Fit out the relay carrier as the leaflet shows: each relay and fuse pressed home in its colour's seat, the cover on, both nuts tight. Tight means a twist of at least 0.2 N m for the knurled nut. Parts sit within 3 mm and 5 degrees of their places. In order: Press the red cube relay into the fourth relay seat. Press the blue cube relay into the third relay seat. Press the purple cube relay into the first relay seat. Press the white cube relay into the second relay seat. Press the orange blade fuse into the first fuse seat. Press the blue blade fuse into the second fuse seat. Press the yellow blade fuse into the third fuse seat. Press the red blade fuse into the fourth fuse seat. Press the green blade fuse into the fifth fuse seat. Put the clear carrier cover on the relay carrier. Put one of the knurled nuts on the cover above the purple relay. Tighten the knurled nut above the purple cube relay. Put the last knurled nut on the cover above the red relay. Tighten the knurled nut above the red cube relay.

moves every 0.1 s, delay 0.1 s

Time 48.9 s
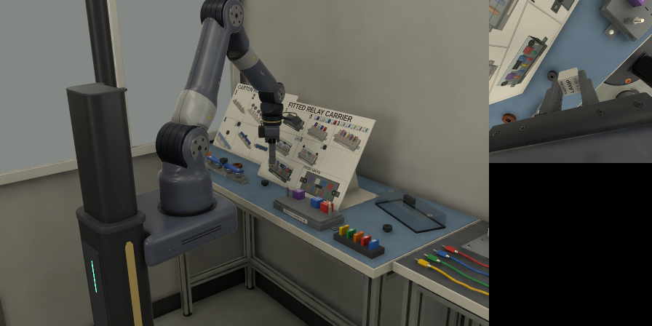C519 R518631635500600501481500402027e482510589

R531500447499539500500
R531501448499538500500
R531505449499533499500
R529512451499524499500
R523520462499515500500
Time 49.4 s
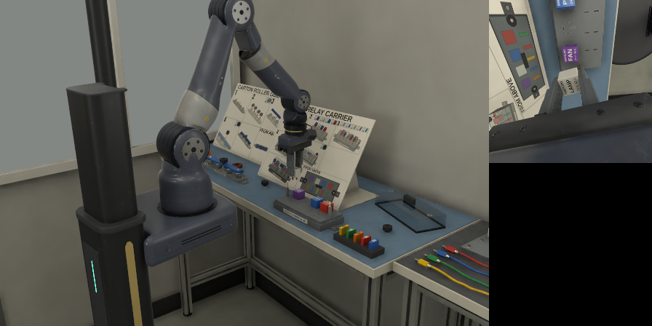C519 R533632609500600501426500432027e487508579

R513526478500507500500
R506522492
R502510498
hold
R499500500500500499500
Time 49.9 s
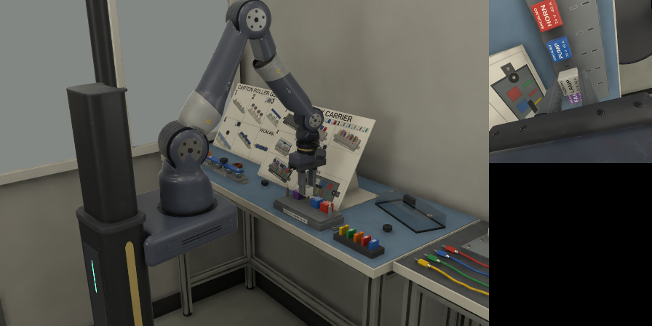C519 R539643597500600501418500443027e497513578

hold
hold
R501504499
R503508499500500499500
R502508499
